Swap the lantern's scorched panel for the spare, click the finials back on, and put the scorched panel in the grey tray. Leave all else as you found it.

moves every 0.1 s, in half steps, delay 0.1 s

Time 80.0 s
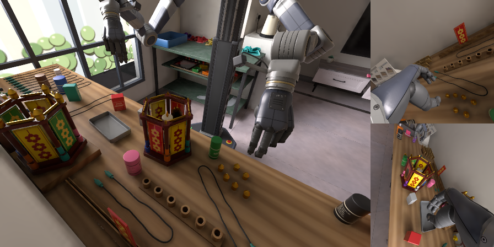C540 R441566425500600500530500405008t515536624i524558626m507558625r490540566l479539560e451561506 L548579328500600499532501595042t515482624i524425625m506425625r490460566l478461559e613540408

L426494585502506500500e482510499
L426498585500506500500e476512499
L428498585500508500500e472510499
L428500585502508500500e466510499
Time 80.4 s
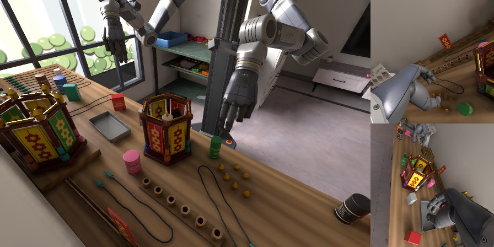C540 R441566425500600500530500405008t515536624i524558626m507558625r490540566l479539560e451561506 L532576346500600499536501593042t515482624i524425625m506425625r490460566l478461559e610543408

L428500585502506500500e460508496
L428500585500506500500e456506496
L428498585500506500500e452504496
L430498583500506500500e446502496
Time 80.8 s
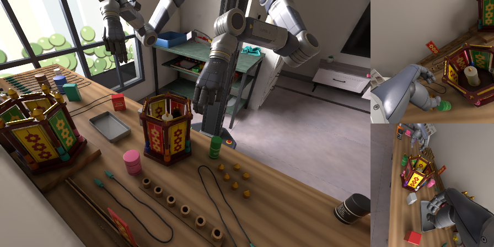C540 R441566425500600500530500405008t515536624i524558626m507558625r490540566l479539560e451561506 L517577365500600500541500591042t515482624i524425625m506425625r490460566l478461559e602544408

L430500583500508500500e442500498
L439500575e446498500
L453498558500504500500
L472498535
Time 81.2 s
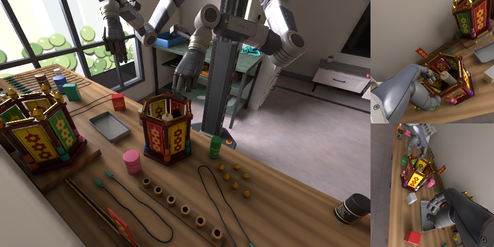C540 R441566425500600500530500405008t515536624i524558626m507558625r490540566l479539560e451561506 L502577382500600500545500589042t515482624i524425625m506425625r490460566l478461559e591545407

L491498514
L500498502
hold
hold
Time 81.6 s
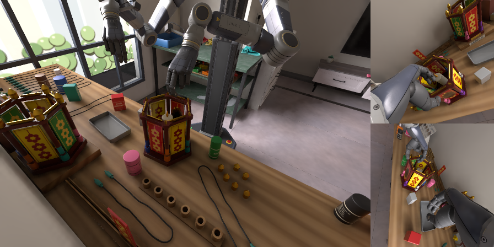C540 R441566426500600500530500405008t515536624i524558626m507558625r490540566l479539560e451561506 L498576387500600500546500589042t515482624i524425625m506425625r490460566l478461559e587545408

hold
L502530500t500496500i500504500m500504500
L502556500t500489500i500512500m500511500
L504550502t500489500i500512500m500511500
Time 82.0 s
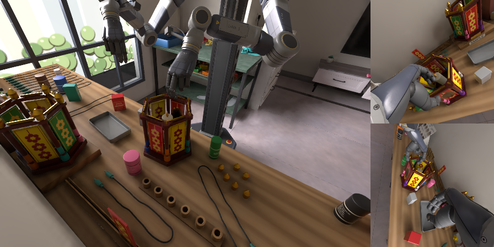C540 R441566426500600500530500405008t515536624i524558626m507558625r490540566l479539560e451561506 L498581386500600500546500589038t515480624i524427625m506427625r490460566l478461559e587546408

L504526502t500490500i500510500m500510500
L502510502t500496500m500505500
Lt500498500i500503500m500503500
Lt500498500
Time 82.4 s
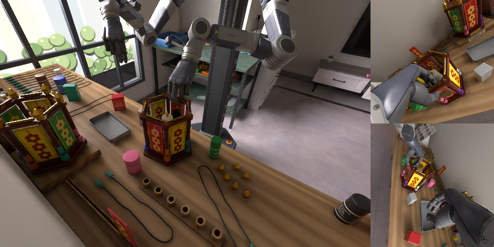C540 R441566426500600500530500405008t515536624i524558626m507558625r490540566l479539560e451561506 L498586386500600500546500589015t515469624i524439626m506439625r490460566l478461559e588549411

Lt500501500
Lt502480493i498511496m500510496r500499498l501500499
Lt505462481i496520491m499519490r500500497l501500497
Lt506458476i496522489m499520488r500500497
Lt505462480i498520491m500518490r500500497l501500497
Lt505464482r500500497
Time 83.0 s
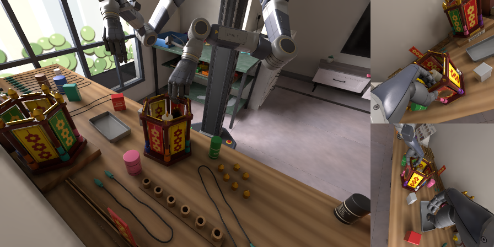C540 R441566426500600500530500405008t515536624i524558626m507558625r490540566l479539560e451561506 L498586387500600500546500589010t515466623i522442625m504442624r490460564l479461557e588549411

Lt503468485i495516494m503515493r500500497l501499498
L502498502492500506500t502473489i492512496m505511495r500500497l500500498
L504498504482500509500t501481494i493509497m504507497l500500498e518510505
L506500504478500511500t501487496i497507497m501505498r500499497l500500498
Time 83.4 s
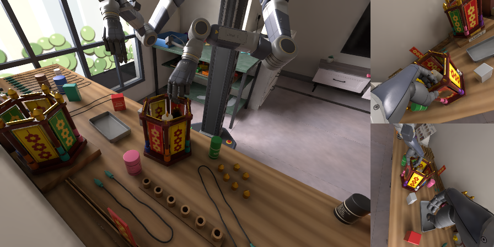C540 R441566425500600500530500405008t515536624i524558626m507558625r490540566l479539560e451561506 L498586386498600497546503589010t515467624i525442625m505442624r490460560l479460554e589550411

L504498504480500511500t501491498i499505498m501504499l500499498
L502492504488500507500t501494499i500504499m501503499
L502484502t500496499i499504499m500502499r500499499l500499499
L502476500498500500500t500497499i499503499r499498500l500499500
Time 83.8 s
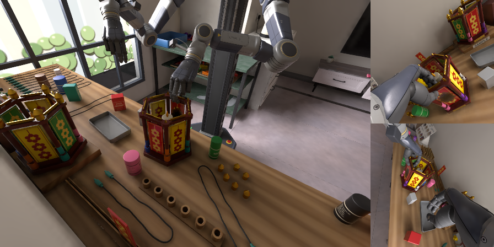C540 R441566426500600500530500405008t515536624i524558626m507558625r490540566l479539560e451561506 L498586387491598484545518587012t515468624i524441625m506441626r490459557l479460552e593553413

L502468500t500497499m500501499r499499501l500500501
L502456500502500498500t500496499r500500502l500500502
L502454500506500498500t501491497i500504498m500503498e489472482
L502470502t501486496i499507498m499507497r500499500
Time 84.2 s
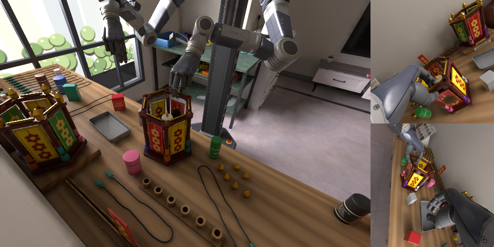C540 R441566425500600500530500405008t515536624i524558626m507558625r490540566l479539560e451561506 L498579386492598484545518587014t515469624i523441626m507440625r490458558l478459553e591550411

L502488502t502483494i499507497m499508496r500499498l500500499
Lt502483493i499508497m499508496l500499498
Lt499510504i501493502m501493503r500502505l500501504
Lt499516504i501489502m501488504
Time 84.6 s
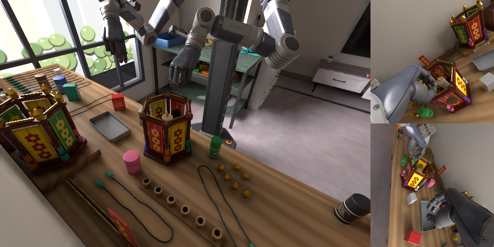C540 R441566426500600500530500405008t515536624i524558626m507558625r490540566l479539560e451561506 L498575387492599486545516588000t516455620i523447623m505448621r490457557l478459552e591548409

Lt499523504i501482502m501481503
Lr500500502
Lr500500502l501500502
Lr500500502
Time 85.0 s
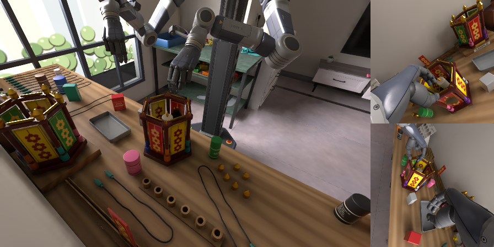C540 R441566426500600500530500405008t515536624i524558626m507558625r490540566l479539560e451561506 L498575387492599486545516588031t515476625i524430626m507430625r490459563l478460557e591548409

Lr500500502
Ll500501501
hold
L502502500502500498500
L502512500510500492500
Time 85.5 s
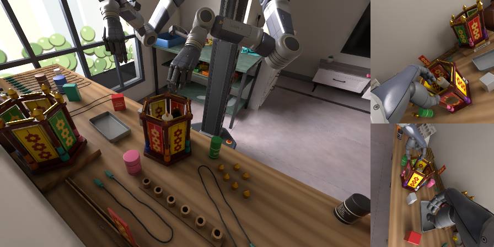C540 R441566426500600500530500405008t515536624i524558626m507558625r490540566l479539560e451561506 L498575387492599486545516588036t515479625i524428626m507428625r490460566l478461559e591548409

L500522498518500489500
L500530498520500491500
L500536500514500495500
L502532502506502498500
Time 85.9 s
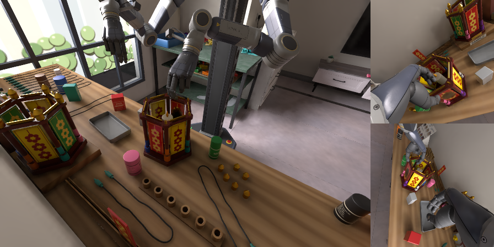C540 R441566425500600500530500405008t515536624i524558626m507558625r490540566l479539560e451561506 L498581386499600498546502589036t515479625i524428626m507428625r490460566l478461559e588547409

L504524502502502498500
L504516500
L502510502
hold
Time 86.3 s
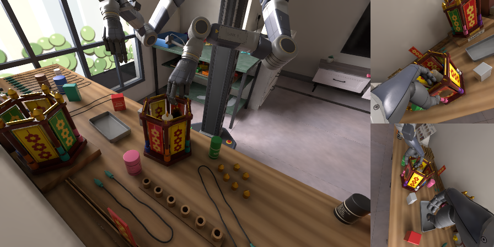C540 R441566426500600500530500405008t515536624i524558626m507558625r490540566l479539560e451561506 L498586387501600500547499588036t515479625i524428626m507428625r490460566l478461559e588549410

hold
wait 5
Lt500490500i500510500m500508500
Lt500487500i500513500m500512500
Lt500496499i500503499m500503500
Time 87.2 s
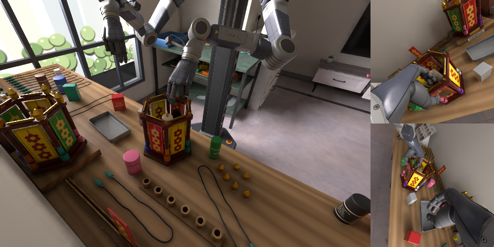C540 R441566426500600500530500405008t515536624i524558626m507558625r490540566l479539560e451561506 L498586387501600500547500588032t515477625i524430626m507430625r490460566l478461559e588549411

Lt502483495i498509497m499508497r500500499l501500499
Lt504464484i497519493m499517492r500500497l501499498
Lt508450468i496528487m498526486l501500497
Lt510448461i495530485m498526485r500500497l501500497
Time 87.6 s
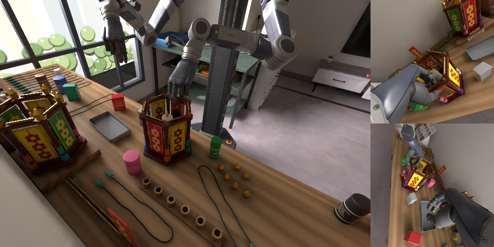C540 R441566426500600500530500405008t515536624i524558626m507558625r490540566l479539560e451561506 L498586387501600500547500588011t515465623i523440625m506440624r490460565l479461558e588549411

Lt509450464i495528485m498524486r500500497
Lt507455471i496525488m498521489r500500497l500500498
Lt506460477i496522491m498518491r500500497l500500498
Lt504466483i496518493m500514493l500499498
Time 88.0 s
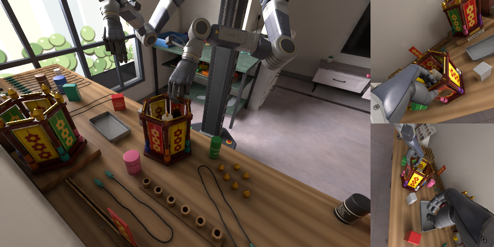C540 R441566426500600500530500405008t515536624i524558626m507558625r490540566l479539560e451561506 L498586387500600500547500588009t515464623i524440625m505440624r490460561l479461555e588550411

Lt503473488i497514495m503511496r500499497l500499498
Lt502481492i498510496m505507497l500499498
L502500500496498502500t500489496i499506498m501503499r500499497l500499498
L502500502490500506500t499494498i499504498m501501499l500499498
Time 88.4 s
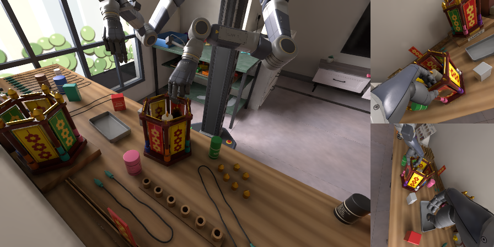C540 R441566426500600500530500405008t515536624i524558626m507558625r490540566l479539560e451561506 L498586387500600500547500588010t516465624i523440625m506440624r490459558l479460552e588549411

L504498504486500507500t500492498m500501500r499499499l500499499e516508505
L504500504484500509500t501485496i499507498m500504499r499498500l500499500
L504500504484500509500t502475491i498512496m499510496l500500501
L502498502486500507500t504465483i497518493m499515492
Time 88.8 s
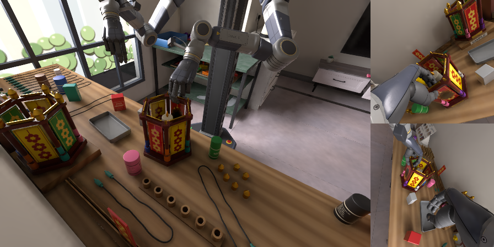C540 R441566426500600500530500405008t515536624i524558626m507558625r490540566l479539560e451561506 L498586387495599491546511588012t515466624i523440625m506439625r490458556l478458551e591551412

L502494500490500506500t504469485i498518493m499514493
L502488500t504473488i499516494m500512494
L502486498t503476489i498515494m500511494
L500490500t502479491i497513495m500510495l500500499
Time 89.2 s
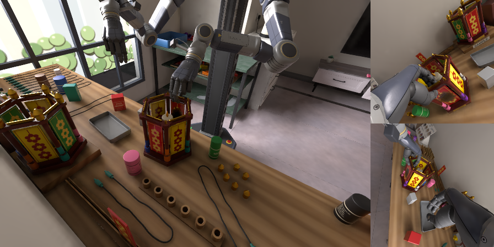C540 R441566426500600500530500405008t515536624i524558626m507558625r490540566l479539560e451561506 L498585387491598484545519587010t515465624i524440625m506439625r490457556l478459551e593553413

L500494500t501483494i498510497m500507497
Lt501484495
hold
Lt501486495i499509496m499505497
L502496504t501487496i499507497m499504498
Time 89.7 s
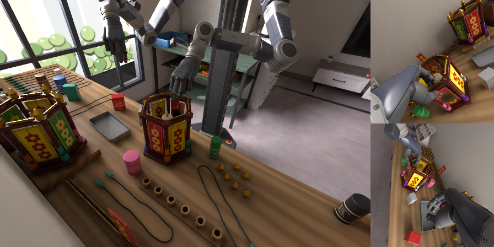C540 R441566426500600500530500405008t515536624i524558626m507558625r490540566l479539560e451561506 L498584387491598483545519587011t515466624i524440626m507439625r490457556l478459551e593553413

L504496504t501489496
L504494504t502483494i498510497m500507497
L502492502t503475490i497514495m500511495
L502488502t504472488i497517494m499513494
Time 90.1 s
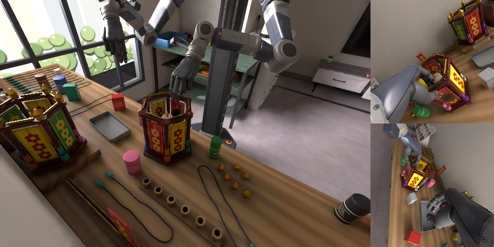C540 R441566425500600500530500405008t515536624i524558626m507558625r490540566l479539560e451561506 L498584387491598483545519587011t515465624i524439625m506439625r490457556l478459551e593553413

L502490502
Lt503474489i498516494
Lt503477490i498514494m500511495
Lt503480492i498512495m500509496
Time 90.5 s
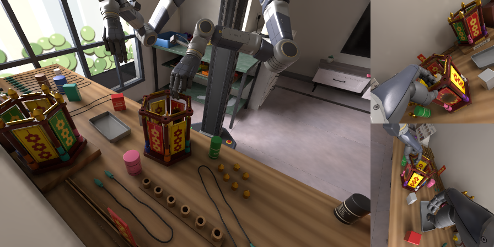C540 R441566426500600500530500405008t515536624i524558626m507558625r490540566l479539560e451561506 L498582387491598483546519587010t515465624i524440626m505439625r490457556l478459551e593552413

Lt502483494i498511496m500508497
L502494502t502485495i498510496m500507497e498492494
L502488502
L502484500
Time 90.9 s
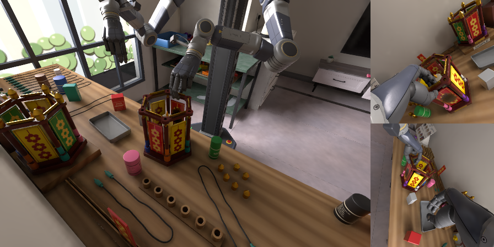C540 R441566425500600500530500405008t515536624i524558626m507558625r490540566l479539560e451561506 L498582387491598483545519587011t515465624i523440625m506439625r490457556l478459551e593552412

L502480502t502483494
L502474502t503481493i498512496m499509496
L502468502t503479492
L502474500t503478491i498513495m500510495
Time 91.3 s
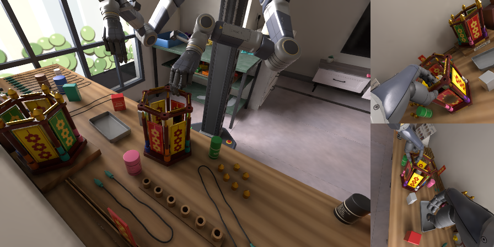C540 R441566425500600500530500405008t515536624i524558626m507558625r490540566l479539560e451561506 L498578387491598483546519587011t515465624i523440625m506439625r490457556l478459551e592550411

L502486500m500510495
Lt503479492
hold
hold
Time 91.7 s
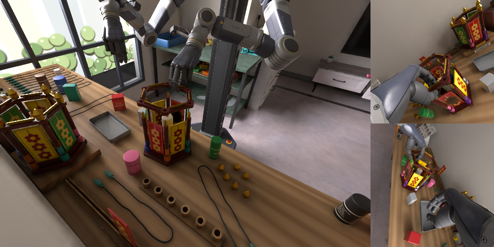C540 R441566426500600500530500405008t515536624i524558626m507558625r490540566l479539560e451561506 L498575387491598483546519587011t515465624i523440625m506439625r490457556l478459551e591549410

R525504487498508500500t500491500i500508500m500509500 L528500491
R547512472498516500500t500487500i500513500m500513500 L555500478500502500500e556502502
R572516457498524502500 L582498465500504500500t503480493m499509496e580502507
R586518448496532502500 L596496458500504500500e591504518
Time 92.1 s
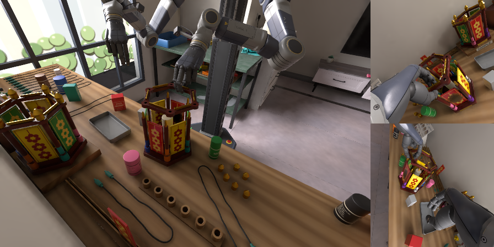C540 R445567422501600499524499403022t515528624i524565626m507566625r490540566l479539560e454563505 L503575385492598484546519587011t515465624i523440625m506439625r490457556l478459551e597550411

R592520444494534502500 L604498456502504500500e595504528
R590522446494534500500 L602498456e591502534
R588524446496534500500 L600500456500504498500e584498538
R586524446496534500500 L600500456500504498500t503481493i499512496m500508496e578494539
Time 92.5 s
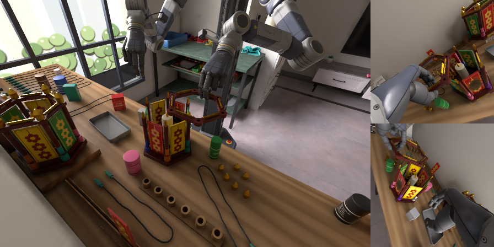C540 R464572410499600497500497400033t514523624i524571626m507571625r490540566l479539560e462568500 L525575375491598485548518586011t515465624i523440625m506439625r490457556l478459551e618551416

R588522446496534500500 L600498456502504498500e574488539
R588522446496536500500 L600498456e566484537
R586522446494536500500 L600498456500502500500e560482539
R582522447494532500500 L600498456500504498500t502483494i498511496m500508497
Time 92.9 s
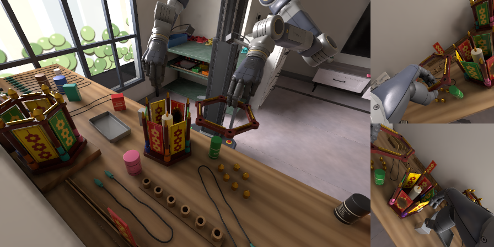C540 R483577397498600495474494404034t514523624i524571626m507571625r490540566l479539560e469567490 L546575365492599486551516585011t515465624i524440625m506439625r490457556l478459551e634548425

R568516459496526500500 L600496456500504498500m500507497
R547510472496520500500 L600498458t502484494i498510496
R522504489 L598498458500502500500e537476526
R504500498 L598500458500504498500t503485495
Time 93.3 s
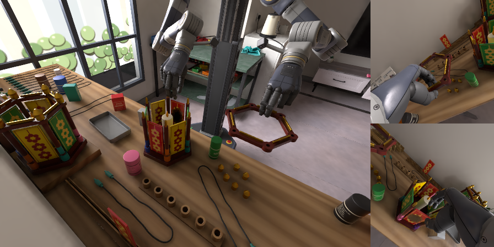C540 R498581387496600492455491411034t514523624i524571626m507571625r490540566l479539560e477564479 L569575355492599486553516583011t515465624i524440625m507439625r490457556l478459551e645545433

R498498504500500500500 L596514460500504498500t503482494i498511496m499508496
R498498504 L588532462t503479492i498513496m499510496
L573560469500502500500t503478491i498513495
L555582476500504498500e490524508
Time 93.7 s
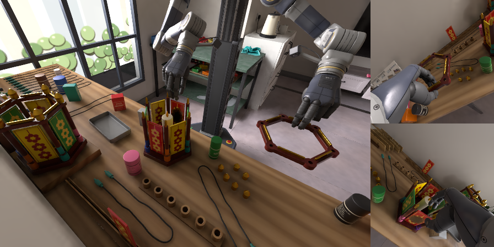C540 R498581387496600492454491411034t514523624i524571626m507571625r490540566l479539560e477564478 L589579345492599487555515582011t515465624i524440625m506439625r490457556l478459551e650542437

L533596487t503480492e482530507
L514602497t503481493i498512496m499509496e474538507
L502608504t503482494m500508496e470542507
L498606504t503483494i498511496e468540503
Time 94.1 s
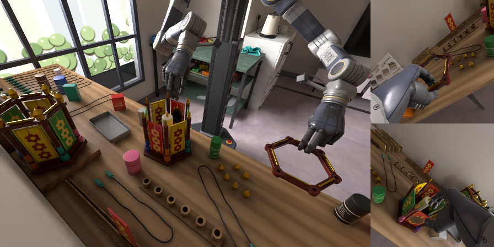C540 R498581387496600492454491411034t514523624i524571626m507571625r490540566l479539560e477564478 L598599341493599488556514581011t515465624i524440625m506439625r490457556l478459551e646549439

L498590504t502484494m500507496
L500572502t502485495i498510496m499506497
L500558502
L498550504t503481493i498511495m499508496
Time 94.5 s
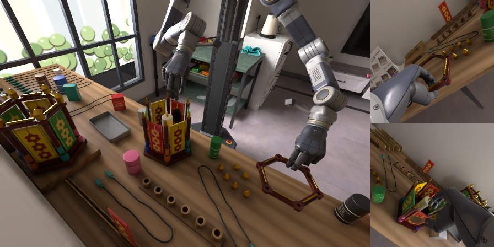C540 R498581387496600492454491411034t514523624i524571626m507571625r490540566l479539560e477564478 L598620341493599488557514581011t515466624i523440625m507439625r490457556l478459551e640556440

L500542504t503478492i498513495m499510496
L500536502t504476490i498514495m499511495
L500520502t504472488i498516494m500512494
Lt504473488
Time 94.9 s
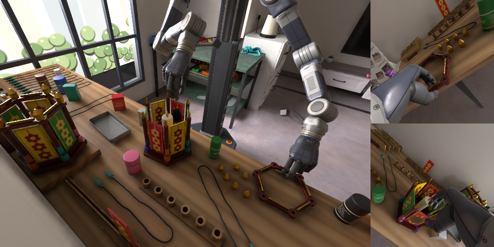C540 R498581387496600492454491411034t514523624i524571626m507571625r490540566l479539560e477564478 L598630341493599488557514581011t515465624i523440625m506440624r490457556l478459551e635560439

Lt504474489i498515494m500511495
Lt503476490i498514494m499510495
Lt503478491i498513495m499510496
Lt503480492i498512496m499509496
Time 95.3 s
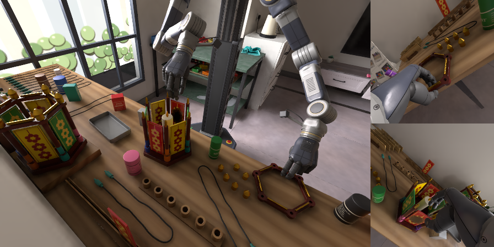C540 R498581387496600492454491411034t514523624i524571626m507571625r490540566l479539560e477564478 L598630341493599487556515581010t515465624i524440625m507440624r490457556l478459551e635560439

R498500502 Lt503480493m499508496
R496500504 Lt503481493i498511496
Lt503482493
R498498502 Lt503483494i498510496m499507497
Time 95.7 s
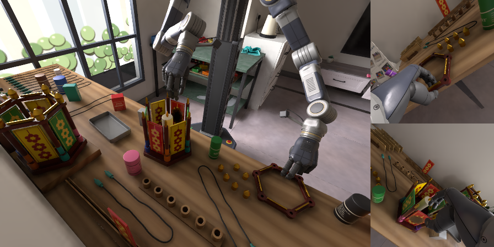C540 R498581387496600492454491411034t514523624i524571626m507571625r490540566l479539560e477564478 L598630341493599487556515581011t515466624i524440625m507439624r490457556l478459551e635560439

Lt503482493i498511496
Lt503479492i497512496m499509496
R500512502t501505500i500494500m500495500 Lt502489497i499506498m500505498
R500536502 Lt500501500i501500500m501500500
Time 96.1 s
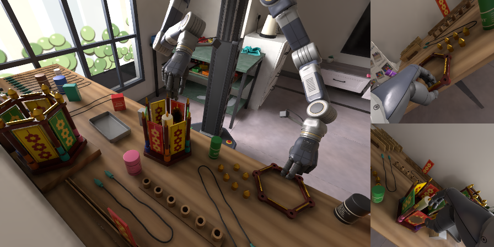C540 R498581387496600492454491411034t514523624i524571626m507571625r490540566l479539560e477564478 L598630341493599487556514581011t515466624i524440625m506439624r490457556l478459551e635560439

R500548502t500505500i500493500m500495500 Lt500502500i501499500m500498500
R500542502t500504500i500493499m500495500 Lt500502500i500497500m500497500
R500528502t500503500i500493499m500495500 Lt500502500i500495500m500496500
R500516504t500503500i500494500m500495500 Lt500508500i500490501m500492501r500501502l500501501
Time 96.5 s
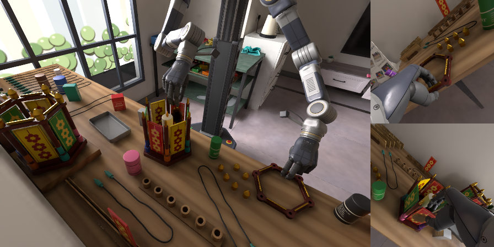C540 R498590387496600492455491411020t515529624i524563626m507565625r490540566l479539560e478567481 L598630341493599487556514581015t515469624i524440625m506438625r490457556l478459551e634561439

R500508504t500504500i500496500m500495500 Lt500509500i500487501m500492500r500502505l501502505
Rt500504500i500495500m500495500 Lt500506500i500488501m500493500r500501504l501501504
Rt500504500i500495500m500494500 Li500492500m500496500r501503504l501502504
Rt500504500i500495500m500494500 Lm500499500r500502504l501500504
